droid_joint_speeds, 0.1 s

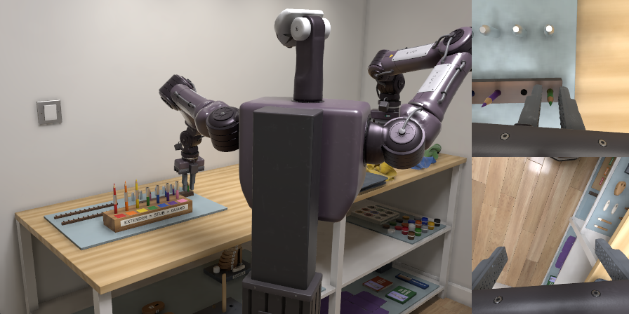R joints 142 25 -129 98 -72 43 154, 490 -149 279, 0 0 -100, 0 100 0, 110. L joints -60 124 19 68 -49 23 -20, 508 591 43, 8 12 -99, 83 -55 0, 20. Torso joints 722. Base. Camera -1082 -291 621, 89 38 -24, 39 -92 0

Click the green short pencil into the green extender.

[0.00, -0.01, 0.00, -0.01, 0.00, 0.00, 0.00, 0.00, -0.03, 0.02, 0.00, -0.04, 0.00, 0.04, -0.01, 0.82, 0.000, 0.000, 0.000, 0.00]
